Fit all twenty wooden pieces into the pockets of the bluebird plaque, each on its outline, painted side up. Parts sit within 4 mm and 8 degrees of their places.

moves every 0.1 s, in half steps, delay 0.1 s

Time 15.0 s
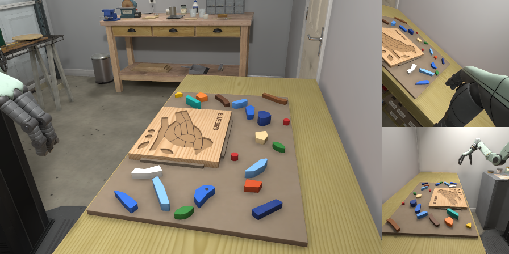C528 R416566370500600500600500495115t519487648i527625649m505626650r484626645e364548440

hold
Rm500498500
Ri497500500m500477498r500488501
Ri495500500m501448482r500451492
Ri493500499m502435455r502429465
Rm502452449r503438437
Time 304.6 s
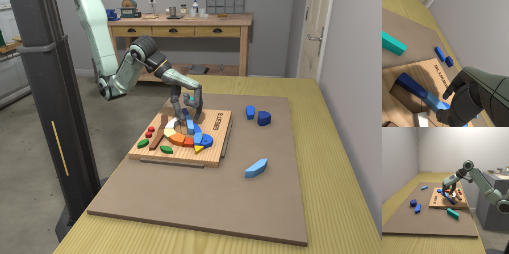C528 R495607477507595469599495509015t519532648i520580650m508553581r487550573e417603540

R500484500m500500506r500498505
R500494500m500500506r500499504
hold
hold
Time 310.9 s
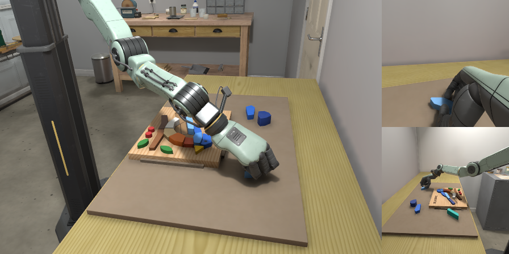C528 R542619416536589528565497424007t522536628i524572631m508552589r487549579e450558490

Rm500500496r500500496
Rt500506498i501494497m500500496r500500497
Rm500500496r500500497
Rm500500496r500500497
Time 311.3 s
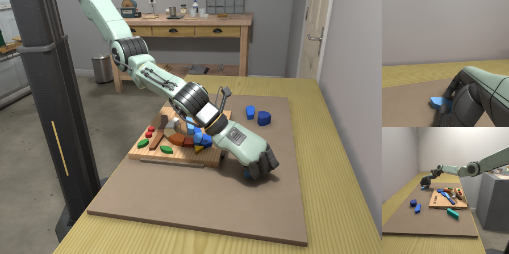C528 R542619416536589528565497424007t523536629i524572631m508552583r487549574e450558490

R500498500m500500496r500501497
R500490500
R500482500m500500496r500501497
R497468503500502500500
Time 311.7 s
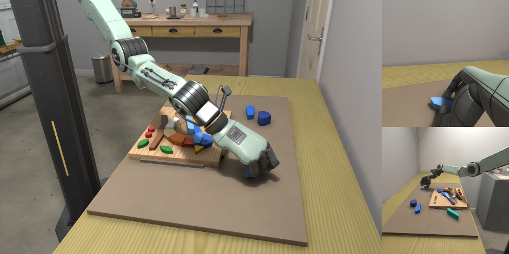C528 R542617416536589528565497424007t522536629i524572631m508552579r487550571e449559490

R496456506500504500500m500501497r500501497
R492452509500508500500
R487452513500514500500
R480468521500520500500
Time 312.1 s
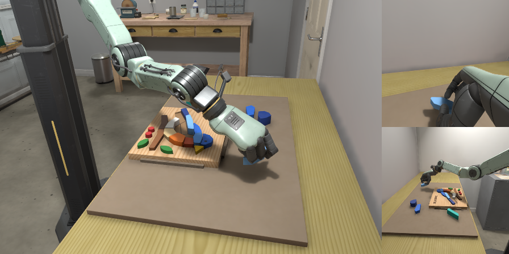C528 R540606417538589524560497420007t522536629i524572631m508553576r487551568e447566495

R474486525500526500500
R471498528502530499500
R472502530502532499500
R475502527501528502500
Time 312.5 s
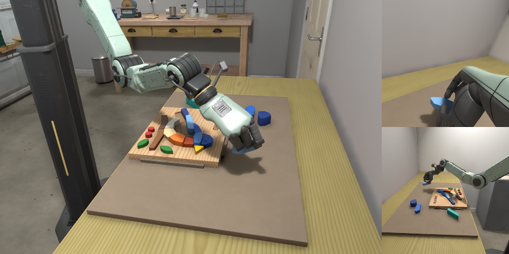C528 R534605423543589516540497409007t522536629i524572631m508553576r487551568e443579506

R480502521501522502500
R486502515500516500500
R490502509500510500500
R495500504501506502500
